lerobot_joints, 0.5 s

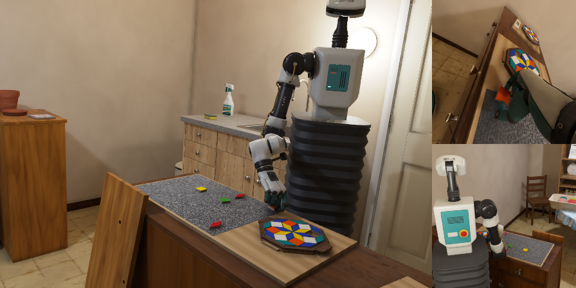R joints 0 10 101 32 -70 -36, 426 -222 24, 0 0 -100, 81 59 0, 18, tips 17 23 106, 17 68 108, 7 44 69, -10 40 61, -20 40 55. Torso joints 447. Base. Camera 1597 -288 496, -97 -13 -21, -15 99 7
{"j1.pos": 0.0, "j2.pos": 10.4, "j3.pos": 100.9, "j4.pos": 31.6, "j5.pos": -69.9, "j6.pos": -36.2, "grip.pos": 18, "thumb_x.pos": 17.2, "thumb_y.pos": 23.4, "thumb_z.pos": 106.5, "index_x.pos": 17.3, "index_y.pos": 68.3, "index_z.pos": 107.8, "middle_x.pos": 6.6, "middle_y.pos": 43.6, "middle_z.pos": 69.3, "ring_x.pos": -9.5, "ring_y.pos": 40.3, "ring_z.pos": 60.9, "little_x.pos": -20.4, "little_y.pos": 39.7, "little_z.pos": 54.8, "t1.pos": 447.1, "forward.pos": 0.0, "left.pos": 0.0, "turn_left.pos": 0.0}

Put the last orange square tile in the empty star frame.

{"j1.pos": 11.3, "j2.pos": 3.9, "j3.pos": 93.7, "j4.pos": 27.3, "j5.pos": -76.4, "j6.pos": -40.4, "grip.pos": 3, "thumb_x.pos": 17.2, "thumb_y.pos": 28.5, "thumb_z.pos": 104.3, "index_x.pos": 18.4, "index_y.pos": 60.9, "index_z.pos": 105.3, "middle_x.pos": 6.6, "middle_y.pos": 43.7, "middle_z.pos": 63.4, "ring_x.pos": -9.5, "ring_y.pos": 41.3, "ring_z.pos": 57.3, "little_x.pos": -20.9, "little_y.pos": 40.7, "little_z.pos": 51.9, "t1.pos": 447.1, "forward.pos": 0.0, "left.pos": 0.0, "turn_left.pos": 0.0}
